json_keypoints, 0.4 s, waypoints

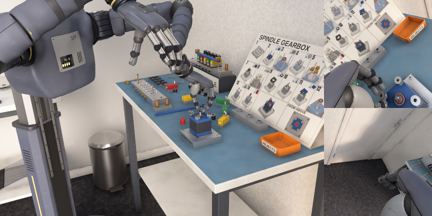R 559 -183 384, 0 0 -100, 100 0 0, 96, tips 15 -12 123, 21 106 124, 4 106 125, -13 107 122, -28 104 102. L 496 226 114, -1 0 -100, -75 -66 1, 15, tips 14 -31 124, 24 -61 126, 6 -61 125, -10 -43 56, -22 -41 51. Base. Camera 939 -806 575, -47 80 -38, 87 49 -5
{"right": {"points": [559.4, -183.6, 503.6, 501.3, -183.5, 383.7, 617.3, -183.5, 383.6], "thumb": [14.9, -12.0, 123.1], "index": [21.1, 105.6, 124.2], "middle": [3.9, 106.3, 125.3], "ring": [-12.5, 106.7, 121.6], "little": [-28.1, 104.4, 102.2]}, "left": {"points": [497.6, 226.0, 234.2, 483.1, 215.0, 114.3, 509.5, 238.0, 114.1], "thumb": [14.1, -31.3, 124.4], "index": [23.9, -61.4, 125.7], "middle": [6.4, -60.9, 125.4], "ring": [-10.3, -42.7, 56.1], "little": [-22.0, -41.5, 50.7]}, "base": [0.0, 0.0, 0.000]}

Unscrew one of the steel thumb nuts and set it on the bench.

{"right": {"points": [559.5, -183.1, 503.4, 501.4, -183.0, 383.5, 617.4, -183.0, 383.4]}, "left": {"points": [495.8, 227.2, 234.0, 477.4, 229.4, 114.0, 513.3, 224.9, 113.9], "thumb": [14.2, -30.8, 124.4], "index": [23.9, -61.6, 125.7], "middle": [6.4, -62.7, 125.4], "ring": [-10.2, -40.7, 64.2], "little": [-22.1, -40.2, 54.9]}}
